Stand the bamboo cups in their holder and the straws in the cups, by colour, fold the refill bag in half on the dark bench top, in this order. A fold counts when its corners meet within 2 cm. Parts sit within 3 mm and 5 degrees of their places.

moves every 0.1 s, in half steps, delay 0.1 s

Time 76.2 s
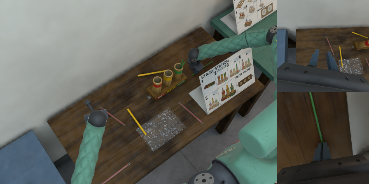C560 R602966553520598503558491419004e690836525 L446883437483584551595500531027e442841282

R502404501
R504386498e520452500
R501364498e527440498
R503354500e525438497
R502344501e526438495 Le498512516
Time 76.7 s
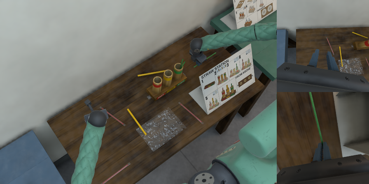C560 R602937553519598503558492419004e699824524 L446883436483584551595500531027e442840282

R501348498498496499500e519444495 Le496502515
R497360498499482494500e508448496
R492376497500466490500e490450500
R488418496503452487500e471460505
R485458493503442482500
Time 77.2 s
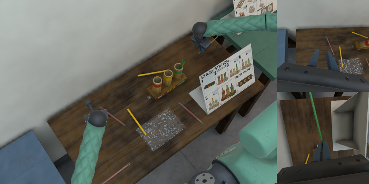C560 R601901553522597507571489431004e707808522 L446883436483584551595500531027e442840282

R485480493503440482500
R484484495505438484500
R484482495505438484500
R485482493503440482500e461480508
R485480493502440481500
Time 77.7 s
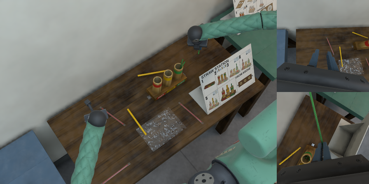C560 R596895551528592526595477479004e700802523 L446883437483584551595500531027e442840282

R485482493502442478500
R482484494503442477500
R482482497502444474500e458478505
R484480495501444473500e456474504
R483480492500444470500e452472503
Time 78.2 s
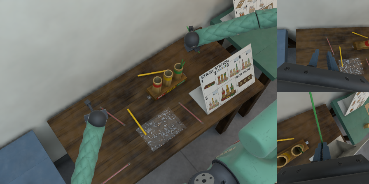C560 R591891550529586543586457529004e693796524 L446883437483584551595500531027e442840282

R485480493500446470500e455480503
R485480493500448467500e462506506
R485480493500448464500e462506506
R485482493501448463500
R484480495504452462500
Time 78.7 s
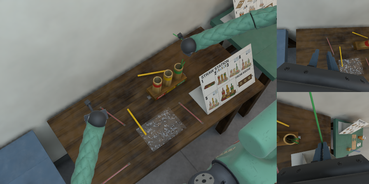C560 R586887548529576558545436562004e686791524 L446883436483584551595500531027e442840282

R484478495503454460500
R483480492502454458500e459500504
R483480492500456457500e464506505
R485480493500456454500e450486499
R485480493501458453500
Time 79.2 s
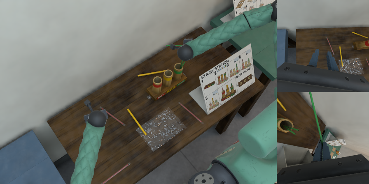C560 R580882547528564571489428569004e677787524 L446883436483584551595500531027e442840282

R483480492502460451500
R483478492502462451500
R483478492501464450500
R483478492502466446500e442480493
R483478492503468447500e450494496
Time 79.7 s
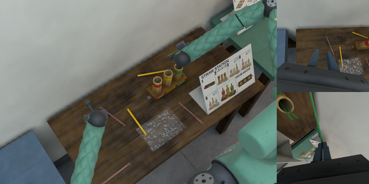C560 R575877545527550583435446554004e663776521 L446883436483584551595500531027e442840282

R485482493503468447500e443486492
R485480493504468450500
R485480491504472452500
R486482492503476460500
R489486494503480467500
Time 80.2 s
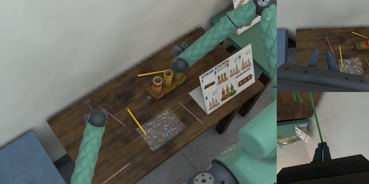C560 R570872543522535591406482529004e651768517 L446883436483584551595500531027e442840282

R494490495501484473500
R497492498500488480500e481504498
R500494500500494490500e494516505
hold
hold
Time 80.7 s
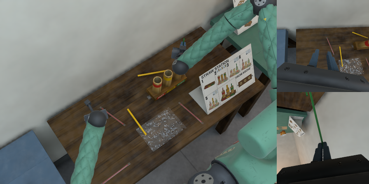C560 R568870543518530594402500518004e646765515 L446883436483584551595500531027e442840282

hold
R502526497
R502558497
R503582500
R503594502
